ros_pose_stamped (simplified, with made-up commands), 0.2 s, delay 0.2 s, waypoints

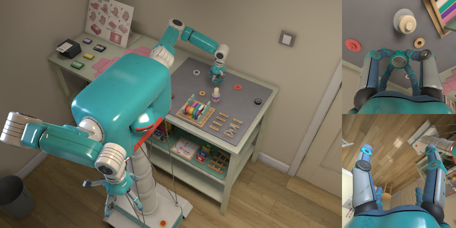R 317 -385 509, 0 0 -100, 0 100 0, 126, tips 0 -73 123, 72 0 123, 0 72 123, -72 0 123. L 137 637 123, -8 -1 -100, 1 -100 1, 35, tips 0 24 123, 24 0 123, 0 -24 122, -25 0 122. Base. Camera 733 -674 1443, -38 53 -75, 83 55 -3
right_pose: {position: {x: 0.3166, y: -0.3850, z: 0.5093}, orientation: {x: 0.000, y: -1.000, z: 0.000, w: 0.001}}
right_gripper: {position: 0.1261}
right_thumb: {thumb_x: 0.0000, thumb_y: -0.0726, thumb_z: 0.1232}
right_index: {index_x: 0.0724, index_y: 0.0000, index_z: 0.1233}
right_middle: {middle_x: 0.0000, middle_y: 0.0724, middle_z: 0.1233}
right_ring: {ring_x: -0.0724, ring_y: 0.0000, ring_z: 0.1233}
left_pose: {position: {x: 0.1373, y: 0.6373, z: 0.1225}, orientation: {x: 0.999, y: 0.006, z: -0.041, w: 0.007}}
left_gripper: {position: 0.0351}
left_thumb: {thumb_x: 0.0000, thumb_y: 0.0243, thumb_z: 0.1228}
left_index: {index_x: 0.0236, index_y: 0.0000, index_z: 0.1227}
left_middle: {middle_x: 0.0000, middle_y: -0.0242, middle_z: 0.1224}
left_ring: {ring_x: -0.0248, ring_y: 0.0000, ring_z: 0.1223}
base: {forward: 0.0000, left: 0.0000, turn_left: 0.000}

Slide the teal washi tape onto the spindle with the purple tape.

right_pose: {position: {x: 0.3168, y: -0.3850, z: 0.5091}, orientation: {x: 0.000, y: -1.000, z: 0.000, w: 0.000}}
right_index: {index_x: 0.0723, index_y: 0.0000, index_z: 0.1233}
right_middle: {middle_x: 0.0000, middle_y: 0.0723, middle_z: 0.1233}
right_ring: {ring_x: -0.0723, ring_y: 0.0000, ring_z: 0.1233}
left_pose: {position: {x: 0.1547, y: 0.6000, z: 0.1444}, orientation: {x: 0.999, y: -0.013, z: 0.009, w: -0.033}}
left_gripper: {position: 0.0194}
left_thumb: {thumb_x: 0.0000, thumb_y: 0.0154, thumb_z: 0.1196}
left_index: {index_x: 0.0103, index_y: 0.0000, index_z: 0.1174}
left_middle: {middle_x: 0.0000, middle_y: -0.0123, middle_z: 0.1174}
left_ring: {ring_x: -0.0128, ring_y: 0.0000, ring_z: 0.1184}
base: {forward: 0.0004, left: 0.0000, turn_left: 0.000}
